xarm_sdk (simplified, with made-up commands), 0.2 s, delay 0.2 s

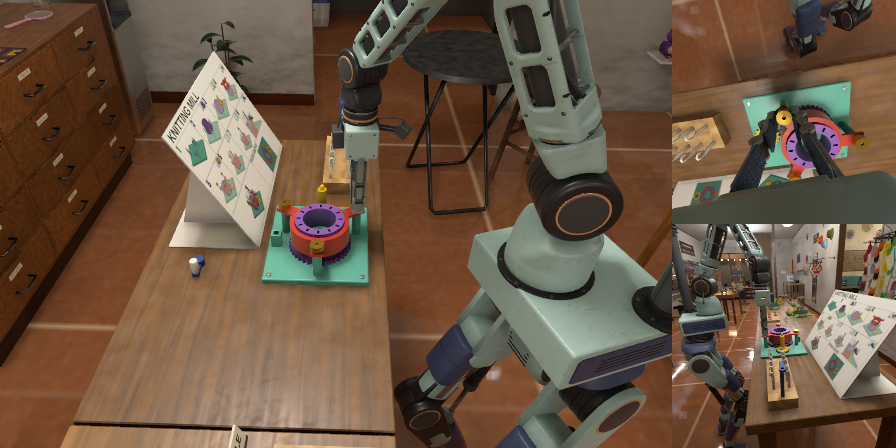R 236 -319 962, 0 0 -100, 24 97 0, 24. Base. Camera 532 463 1573, -24 -74 -63, -95 30 0
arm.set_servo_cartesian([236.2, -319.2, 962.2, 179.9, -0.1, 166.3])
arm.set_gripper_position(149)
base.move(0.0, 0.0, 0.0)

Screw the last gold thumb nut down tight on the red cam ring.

arm.set_servo_cartesian([235.9, -320.1, 960.2, 180.3, -0.2, 179.6])
arm.set_gripper_position(241)
